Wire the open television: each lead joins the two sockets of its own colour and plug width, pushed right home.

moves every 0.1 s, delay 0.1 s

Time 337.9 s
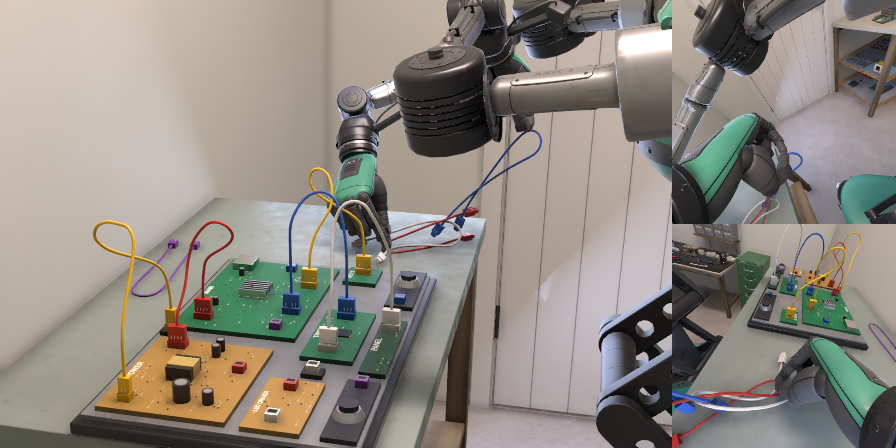C520 R520633589538591482458500409000t513538624i517547624m506545563r489543556l478542551e584558631 L573593592527596495470503405000t517460607i519448608m507456565r490458559l478460553e530561492

hold
hold
L501498500499500499500
L502496500e498492500
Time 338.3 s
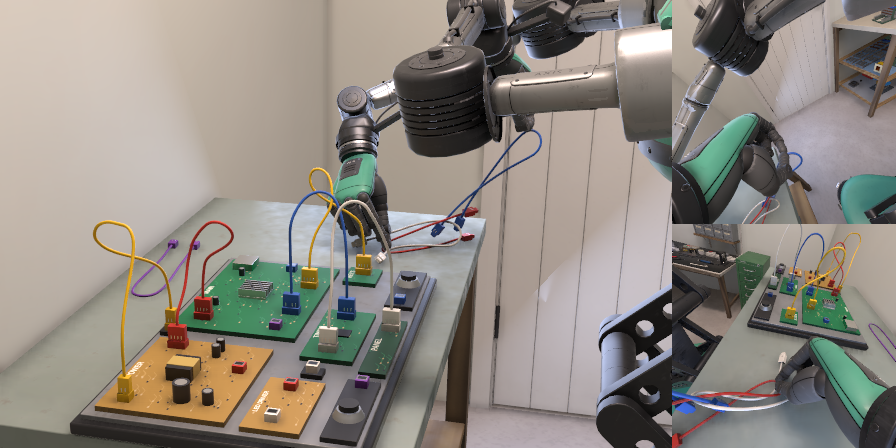C520 R520633589538591482458500409000t513538624i517547624m506545563r489543556l478542551e584558631 L573593592527596494470503405000t517460607i519448608m507456565r490458559l478460553e530561492

L503494499500500498500e497488499
L504492498500500498500e498489499
L506490498499500497500e499490500
L507489499499500497500e499490501
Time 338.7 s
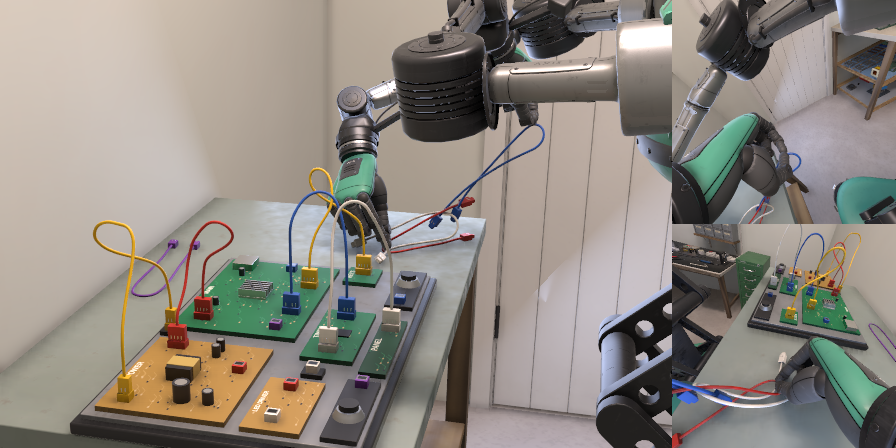C520 R520633589538591482458500409000t513538624i517547624m506545563r489543556l478542551e585558631 L575590591530595493470503405000t517460607i519448608m507456565r490458559l478460553e529556491

L506489499499500497500e499490501
L506489499499500497500e499490500
L505490498499500497500e499490500
L505491498499500497500e499490499
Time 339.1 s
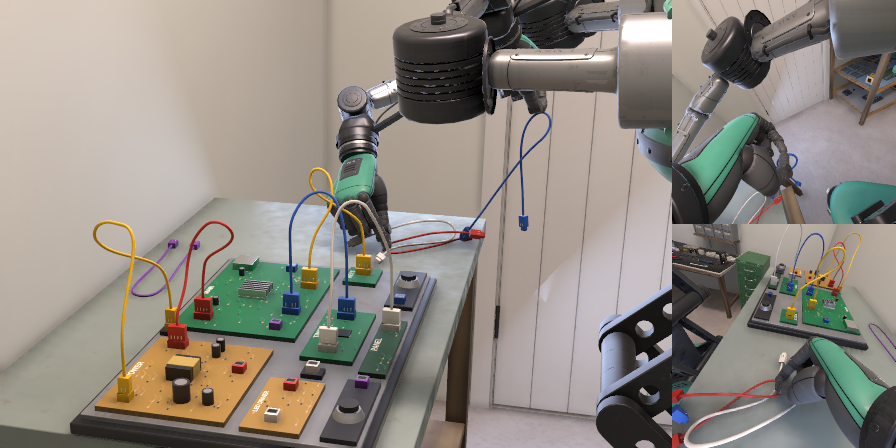C520 R520633589538591482458500409000t513538624i517547624m506545563r489543556l478542551e584558631 L578586591534594492470503405000t517460607i519448608m507456565r490458559l478460553e528552492

L504493499e499491498
L502495500500500499500e500492500
L501498500500500499500e500496500
hold
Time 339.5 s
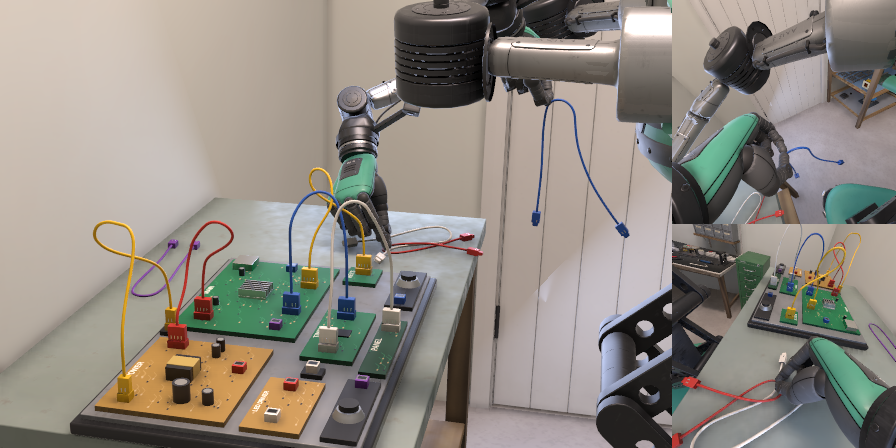C520 R520633589538591482458500409000t513538624i517547624m506545563r489543556l478542551e585558631 L579583590536593492470503405000t517460607i519448608m507456565r490458559l478460553e528548492

hold
hold
hold
hold
